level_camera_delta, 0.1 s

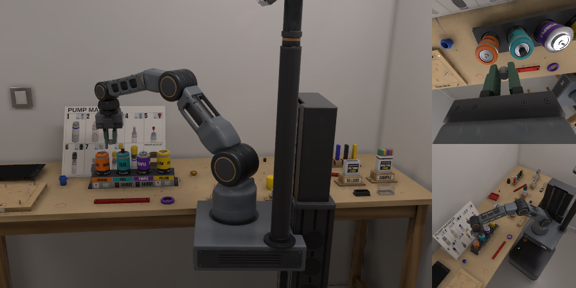R -392 460 1569, 0 100 0, 99 0 12, 18. Base. Camera 647, 0 29 96, 100 -1 0

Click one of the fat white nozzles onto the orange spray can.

R467501508500500501491 B500500500
